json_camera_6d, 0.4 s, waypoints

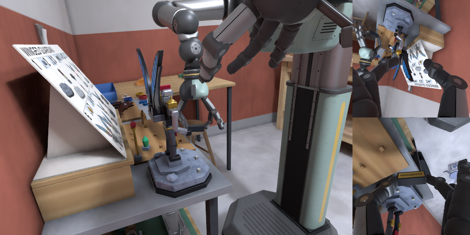R 64 24 696, 8 98 18, 99 -6 -11, 44, tips 0 -31 144, 23 85 143, 0 31 146, -23 78 145. L 65 -68 292, -39 57 72, -72 30 -62, 44, tips 0 32 145, 23 -103 129, 0 -30 147, -23 -102 129. Base. Camera 345, -8 -94 -34
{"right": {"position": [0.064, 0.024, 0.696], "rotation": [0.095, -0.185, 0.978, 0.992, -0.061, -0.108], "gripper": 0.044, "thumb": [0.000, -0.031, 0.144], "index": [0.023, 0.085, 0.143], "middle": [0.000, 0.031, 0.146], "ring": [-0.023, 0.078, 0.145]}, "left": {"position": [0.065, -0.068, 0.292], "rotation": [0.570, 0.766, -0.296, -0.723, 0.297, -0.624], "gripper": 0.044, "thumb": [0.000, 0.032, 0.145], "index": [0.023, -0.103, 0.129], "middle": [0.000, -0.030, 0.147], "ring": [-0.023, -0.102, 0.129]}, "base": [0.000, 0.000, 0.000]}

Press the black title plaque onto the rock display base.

{"right": {"position": [0.063, 0.037, 0.651], "rotation": [0.568, -0.166, 0.806, 0.823, 0.118, -0.556], "gripper": 0.030, "thumb": [0.000, 0.006, 0.127], "index": [0.023, 0.085, 0.143], "middle": [0.000, -0.024, 0.114], "ring": [-0.023, 0.078, 0.145]}, "left": {"position": [0.064, -0.068, 0.292], "rotation": [0.574, 0.764, -0.295, -0.718, 0.296, -0.630], "gripper": 0.044, "thumb": [0.000, 0.032, 0.145], "index": [0.023, -0.103, 0.129], "middle": [0.000, -0.029, 0.146], "ring": [-0.023, -0.102, 0.130]}, "base": [0.000, -0.001, 0.000]}
